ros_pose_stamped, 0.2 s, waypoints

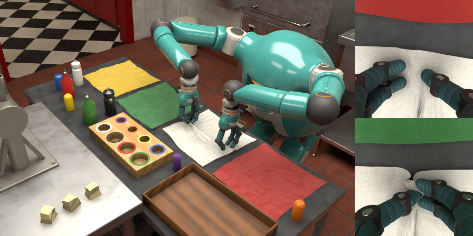R 445 -114 16, -1 0 -100, -100 -1 1, 0, tips 0 1 142, 12 9 145, -12 12 145. L 431 93 18, 1 -1 -100, 100 0 1, 18, tips 0 17 146, 12 -18 147, -12 -16 147. Base. Camera 1254 831 902, -51 -64 -57, -78 62 0
right_pose: {position: {x: 0.4448, y: -0.1136, z: 0.0160}, orientation: {x: 0.709, y: -0.705, z: -0.003, w: 0.002}}
right_gripper: {position: 0.0000}
right_thumb: {thumb_x: 0.0000, thumb_y: 0.0006, thumb_z: 0.1425}
right_index: {index_x: 0.0115, index_y: 0.0087, index_z: 0.1450}
right_middle: {middle_x: -0.0115, middle_y: 0.0115, middle_z: 0.1447}
left_pose: {position: {x: 0.4312, y: 0.0931, z: 0.0176}, orientation: {x: 0.707, y: 0.707, z: 0.001, w: 0.007}}
left_gripper: {position: 0.0176}
left_thumb: {thumb_x: 0.0000, thumb_y: 0.0175, thumb_z: 0.1462}
left_index: {index_x: 0.0115, index_y: -0.0182, index_z: 0.1465}
left_middle: {middle_x: -0.0115, middle_y: -0.0163, middle_z: 0.1467}
base: {forward: 0.0000, left: 0.0000, turn_left: 0.000}

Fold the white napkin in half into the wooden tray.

right_pose: {position: {x: 0.4450, y: -0.1138, z: 0.0161}, orientation: {x: 0.707, y: -0.707, z: -0.002, w: 0.000}}
right_thumb: {thumb_x: 0.0000, thumb_y: 0.0224, thumb_z: 0.1270}
right_index: {index_x: 0.0115, index_y: -0.0108, index_z: 0.1354}
right_middle: {middle_x: -0.0115, middle_y: -0.0056, middle_z: 0.1366}
left_pose: {position: {x: 0.4269, y: 0.0926, z: 0.0156}, orientation: {x: 0.707, y: 0.707, z: 0.002, w: 0.004}}
left_gripper: {position: 0.0074}
left_thumb: {thumb_x: 0.0000, thumb_y: 0.0105, thumb_z: 0.1452}
left_index: {index_x: 0.0115, index_y: -0.0132, index_z: 0.1465}
left_middle: {middle_x: -0.0115, middle_y: -0.0113, middle_z: 0.1467}
base: {forward: -0.0001, left: -0.0002, turn_left: 0.000}
